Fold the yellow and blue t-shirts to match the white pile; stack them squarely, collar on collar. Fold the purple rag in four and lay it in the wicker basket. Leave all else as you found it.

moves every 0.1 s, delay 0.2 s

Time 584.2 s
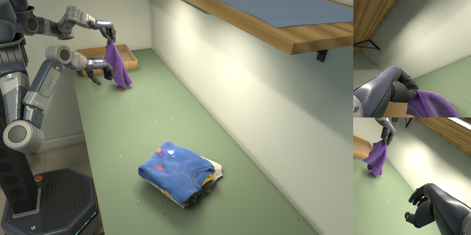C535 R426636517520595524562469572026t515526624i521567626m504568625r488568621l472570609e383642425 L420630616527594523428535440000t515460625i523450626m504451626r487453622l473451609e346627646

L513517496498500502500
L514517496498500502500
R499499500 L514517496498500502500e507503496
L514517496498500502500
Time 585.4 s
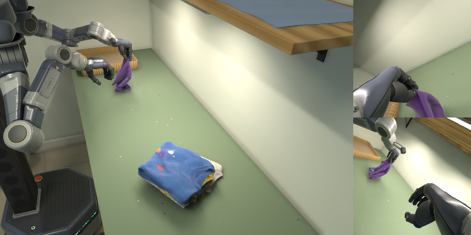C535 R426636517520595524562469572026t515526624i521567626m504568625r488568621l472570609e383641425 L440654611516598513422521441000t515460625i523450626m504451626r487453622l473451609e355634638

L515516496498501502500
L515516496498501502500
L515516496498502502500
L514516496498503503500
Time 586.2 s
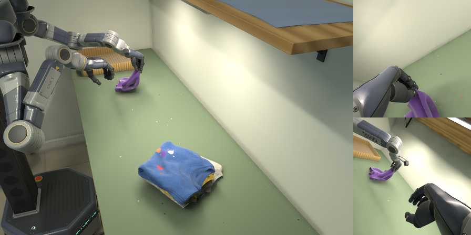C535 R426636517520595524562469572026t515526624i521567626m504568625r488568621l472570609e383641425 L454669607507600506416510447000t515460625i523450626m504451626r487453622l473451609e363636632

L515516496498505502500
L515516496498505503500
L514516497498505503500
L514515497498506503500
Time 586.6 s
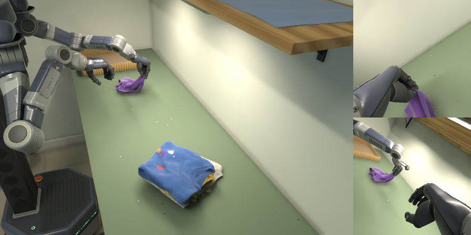C535 R426636517520595524562469572026t515526624i521567626m504568625r488568621l472570609e383641425 L461677605503600502412504453000t515460625i523450626m504451626r487453622l473451609e367636629

L514515496498507503500
L513515496498508504500e512494493
L513515497498509504500e513493493
L513514497499509503500
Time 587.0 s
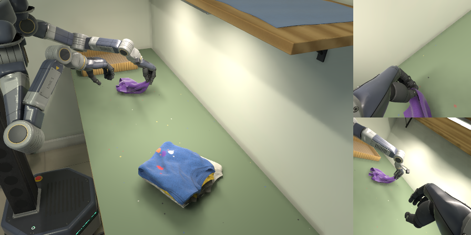C535 R426636517520595524562469572026t515526624i521567626m504568625r488568621l472570609e383641425 L468684603497600499407497463000t515460625i523450626m504451626r487453622l473451609e372634626

L512513497499509503500
L510510498499508503500
L506507498499505502500
L502504499
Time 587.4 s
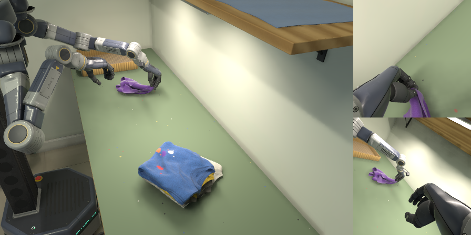C535 R426636517520595524562469572026t515526624i521567626m504568625r488568621l472570609e383641424 L473690602491600498403491476000t515460625i523450626m504451626r487453622l473451609e377632621

L500501500500501500500
hold
hold
hold
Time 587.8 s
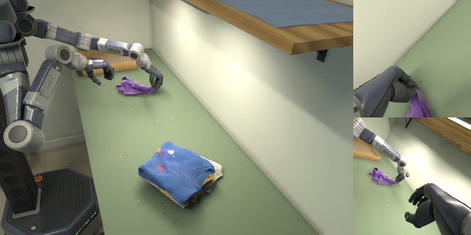C535 R426636517520595524562469572026t515526624i521567626m504568625r488568621l472570609e383641424 L474691601490599498403490478000t515460625i523450626m504451626r487453622l473451609e378632620

hold
Lt502481493m500504498r500499500
Lt501489496i498505498m500499499r500494501l498495501
Lt501503499i499491501m500488500r500489501l498486501
Lt500514499i499482501m500482501r499481500l500480500
Lt501516500i499482501m500484500r501487500
Lt500513500i498488499r501492499l501492499
Lt500505500i499496499r501495500l500496499
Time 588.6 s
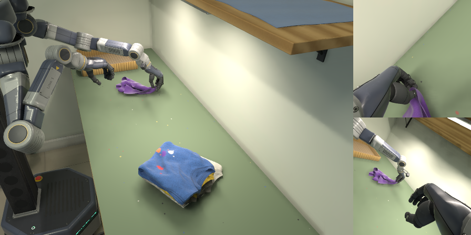C535 R426636517520595524562469572026t515526624i521567626m504568625r488568621l472570609e383641425 L474692601490599498403490478014t515467624i522438627m504437626r487439622l472435610e378632620

Li500500499l500498500
hold
hold
hold
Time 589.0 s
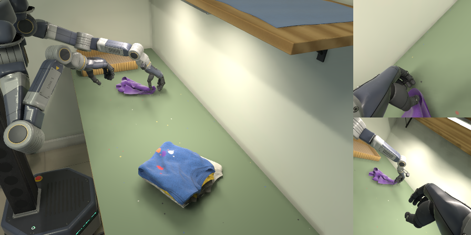C535 R426636517520595524562469572026t515526624i521567626m504568625r488568621l472570609e383641425 L474692601490599498403490478029t515475624i521431626m504431625r488432622l472429609e378632620

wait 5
R497502504501501499500 L503497501500500499500
R495505509503501498500e494509505 L506495502500501499500
R493507513504500496500 L508491503500503498500
R491509515505499495500 L508486504501505497500
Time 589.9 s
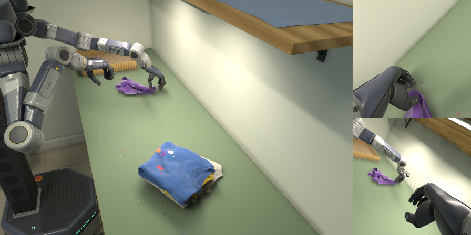C535 R425637519521594526562467571026t515526624i521567626m504568625r488568621l472570609e382644426 L476691602490600498403490479029t515475624i521431626m504431625r488432622l472429609e379632620

R490510515505499496500 L505481505501507496500
R491510515504499496500 L502477505500509495500
R492510514504499496500 L499476506500510495500
R493510512504499497500 L498477506500510495500
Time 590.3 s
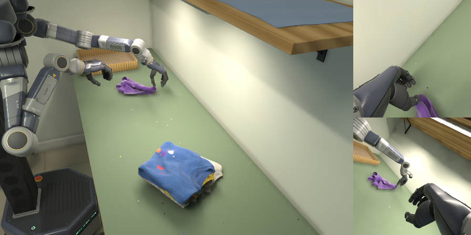C535 R422642526527591532558458569026t515526624i521567626m504568625r488568621l472570609e373652431 L479683604496600500401496489029t515475624i521431626m504431625r488432622l472429609e379630622

R494509510503500498500 L496479507500511497500e493494512
R495509509503500498500 L494481508500512498500e494492512
R495508509503500498500 L492482508500512499500
R494508509503500498500e492498496 L490482508500512499500
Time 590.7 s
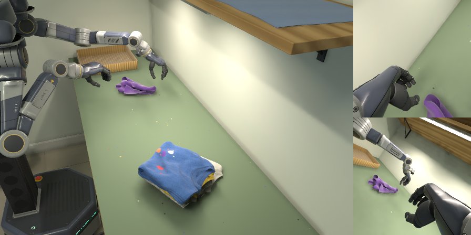C535 R420646531531588537556452567026t515526624i521567626m504568625r488568621l472570609e364656433 L478674607501600500400501507029t515475624i521431626m504431625r488432622l472429609e375627628

R495509508503500498500e495496494 L489483509500513499500
R495509508502500498500e496496495 L490484509500513499500
R494508509502500498500e499497496 L490485508500512500500
R494508509502500498500e502497496 L490485508500512501500
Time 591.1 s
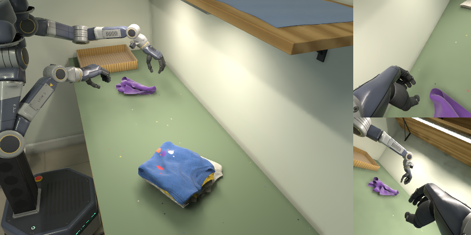C535 R418650535533585541554448565026t515526624i521567626m504568625r488568621l472570609e361655432 L474666611503600500404503526029t515475624i521431626m504431625r488432622l472429609e372626632

R494509510502500498500e503498497 L490486508500512502500
R494508510502500498500e503499499 L490487508500512502500
R496507507502500499500e503500500 L491489507500510502500
R497505505502499499500e502501500 L493492505501507501500
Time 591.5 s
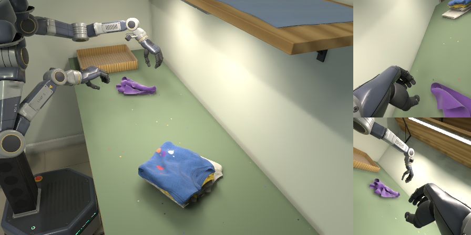C535 R416654540536583543553444564026t515526624i521567626m504568625r488568621l472570609e362654431 L470660614501600500410501544029t515475624i521431626m504431625r488432622l472429609e371623634

Re501500500
R498500500
hold
hold
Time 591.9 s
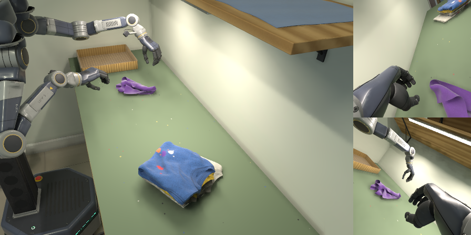C535 R415655541536582545552442563026t515526624i521567626m504568625r488568621l472570609e362654430 L468658616501600500413500549029t515475624i521431626m504431625r488432622l472429609e371622635

hold
hold
R500500499
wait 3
B500499500
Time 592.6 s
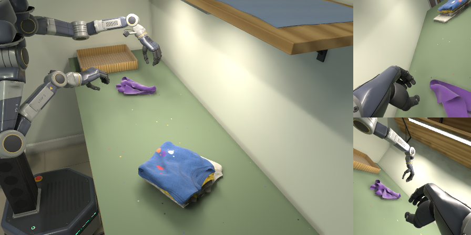C535 R415655541536582545552442563026t515526624i521567626m504568625r488568621l472570609e362654430 L468658616500600500413500549029t515475624i521431626m504431625r488432622l472429609e371622634

B501494500
B501487500
B502479500
B503472500
B504466500
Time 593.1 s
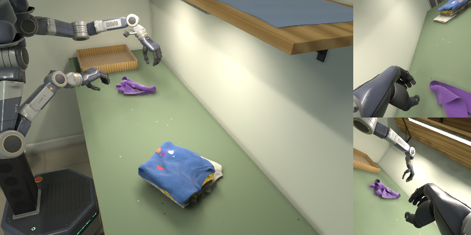C535 R417655539536582544552443563026t515526624i521567626m504568625r488568621l472570609e364654425 L470659613501600500413500549029t515475624i521431626m504431625r488432622l472429609e373622630

R500500498 B504460500
B504454500
B505449500
B506445500
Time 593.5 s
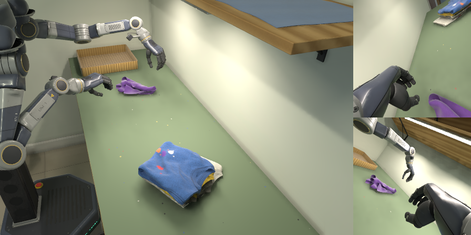C535 R424655523536582544552443563026t515526624i521567626m504568625r488568621l472570609e371654409 L476659598500600500413500549029t515475624i521431626m504431625r488432622l472429609e380622613

B506441499
B506437499
B506434500
B507432500
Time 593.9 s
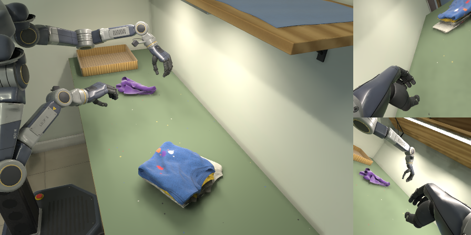C535 R434655499536582544552443563026t515526624i521567626m504568625r488568621l472570609e382654385 L487659574500600500413500549029t515475624i521431626m504431625r488432622l472429609e391622589

B507431500
B507431500
L499499500 B507431500
B507431500
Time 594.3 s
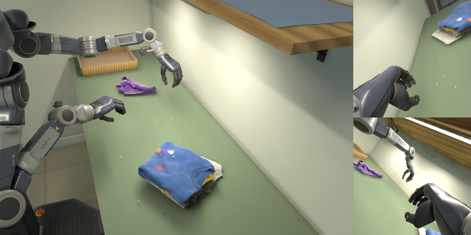C535 R446655471536582545552442563026t515526624i521567626m504568625r488568621l472570609e394654356 L499658545500600500413500549029t515475624i521431626m504431625r488432622l472429609e403622561

B507432500
B507435499
B506438499
B505442500
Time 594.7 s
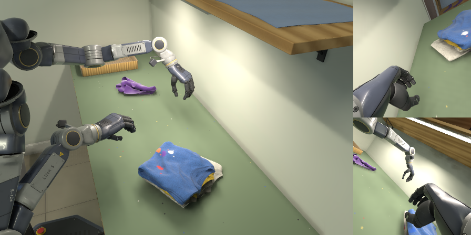C535 R458655443536582545552442563026t515526624i521567626m504568625r488568621l472570609e406654329 L511658517500600501413500549029t515475624i521431626m504431625r488432622l472429609e416622533

B505446500
B505451500
B505456500
B504462500
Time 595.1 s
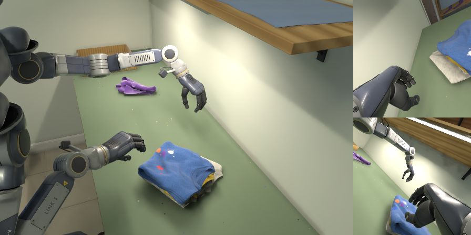C535 R468655419536582545552442563026t515526624i521567626m504568625r488568621l472570609e416654306 L521658493500600501413500549029t515475624i521431626m504431625r488432622l472429609e425622510

B503468500
B503474500
B502481500
B501488500
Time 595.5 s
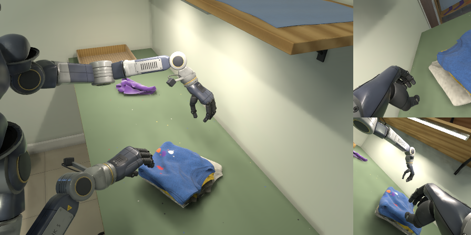C535 R475655404536582545552442563026t515526624i521567626m504568625r488568621l472570609e422654292 L528658478500600501413500549029t515475624i521431626m504431625r488432622l472429609e431622496

hold
hold
hold
hold
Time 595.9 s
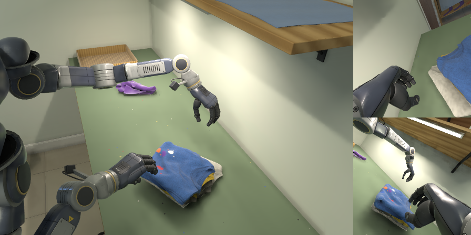C535 R477655400536582545552442563026t515526624i521567626m504568625r488568621l472570609e423654289 L530658474500600501413500549029t515475624i521431626m504431625r488432622l472429609e432622494

hold
hold
R500504501501500499500t500507500i500494500m500493500r500493500l500495500 L499503497t500507500i500493500m500493500r500492500l500493500
R501509504502501499500t500510500m500490500r500490500e498501501 L500508495t500516500i500484500m500484500r500484500l500484500
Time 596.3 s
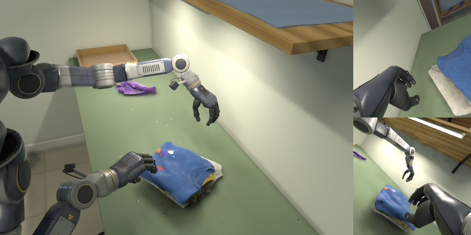C535 R477655400536582545552442563026t515526624i521567626m504568625r488568621l472570609e423654289 L530658475500600500413500549029t515475624i521431626m504431625r488432622l472429609e432622494

R503514506502502498500t500505500i500494500m500496500r500496500l500495500e498501502 L500513492500499500500t500523500i500477500m500478500r500478500l500481499
R504518507503502497500t500504500i500494500m500495500r500496500l501494500e496503503 L501516490t500526500i500475500m500475500r500479501l500480496
R504520507504501497500t500503499i500497499m500499500e493504504 L501517490t500522499i499480499m500477500r500477499l501486495
R503521507503501497500t501513496i500493497m500496499l500496500e497503504 L500518492500499500500t500514498l501490495
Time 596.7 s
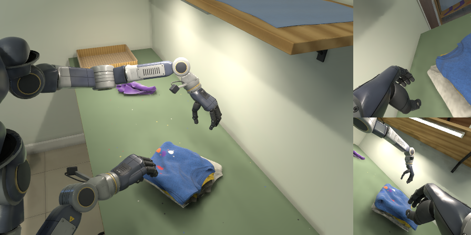C535 R478660402539580546552440561012t515534624i521561626m504560625r488560621l472565609e421654290 L530663472500600500413500549066t515493625i522412626m504413626r488413622l472411609e432624492

R503521506503502497500t500503499i500497499m500499500e509499500 L499519494i500494498l500492496
R503520506503501497500t501508497i500494499m500498499e518497498 L499519495
R504520506502501498500t501512495i500492498m500496498e516499500 L499520496
R504520505t500497501i500502500m500499500e510502504 L499520497i500499500
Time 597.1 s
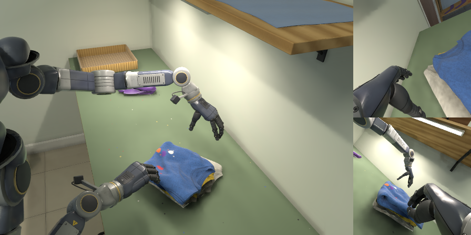C535 R480669406544576549550434556000t516541622i521555624m504557625r488558621l472560609e424654290 L530671469500600500412500548096t515511623i521396624m504394626r488394621l473398604e432628490

R503520504501500500500t500502500i500499499m500499500e505503505 L498520498
R502521504t500494503i500502501m500503502e503504505 L498520499
R502521504t500501500i500498500m500501500e503505506 L498521498
R503521504t499494502i500502501m500502501e505504507 L498521498
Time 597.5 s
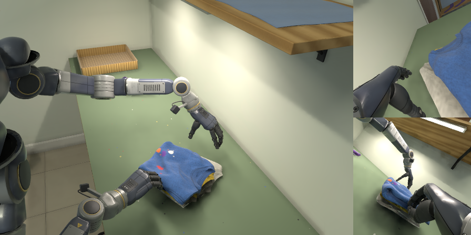C535 R482679408545574550550433555000t516542622i521555624m504556624r488558621l472560609e427656292 L530681468500600500412500548096t515512623i521394624m504394626r488394621l472396602e431632488

R504521504e508503507 L497520497
R504520504i500503501e509503507 L497519497
R503516503e509503506 L497516497
R501511502e507502504 L498511498
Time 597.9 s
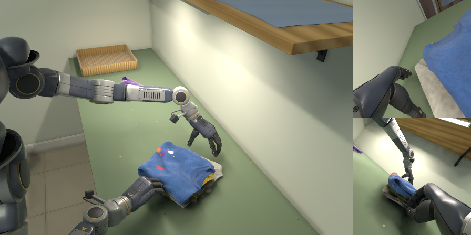C535 R484688410545574550550433555005t515537624i521556625m504557625r488558621l472560609e430657295 L530690467500600500412500548096t515512623i521394624m504394626r488394621l472396602e431636486

R500505501e504501503 L498505498
L499501499
hold
hold
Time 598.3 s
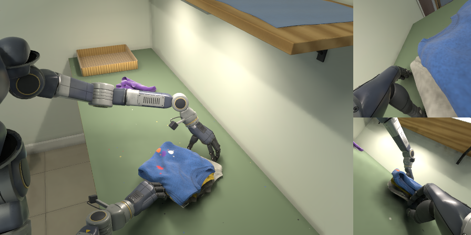C535 R485692411545574550550433555006t515536624i521557625m504558625r488558621l472560609e432657296 L529695466500600500412500548096t515512623i521394624m504394626r488394621l472396602e430637485

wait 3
L500498499
hold
hold
L499500500
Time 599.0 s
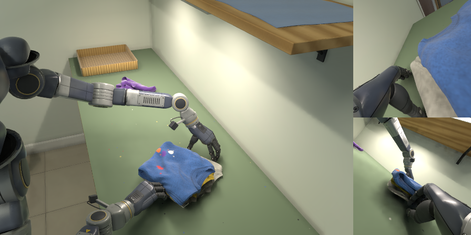C535 R485692411545574550550433555006t515536624i521557625m504558625r488558621l472560609e432657296 L529695466500600500412500548096t515512623i521394624m504394626r488394621l472396602e431637485

hold
R500500500
R500500500501500499500e505499500 L498499499
R500500501502500498500e509498500 L497499498
R501500501503500497500e509499501 L496499498
R501500501504500496500 L497500497
